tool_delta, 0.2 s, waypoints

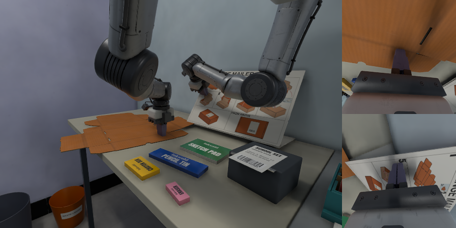R 166 95 880, 42 73 54, 58 -68 46, 0. L -37 244 696, 1 100 3, 79 -3 61, 0. Base. Camera 260, 0 23 97, 100 -1 0

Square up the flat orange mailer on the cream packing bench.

R495498510501501500505 L486483515503498500505
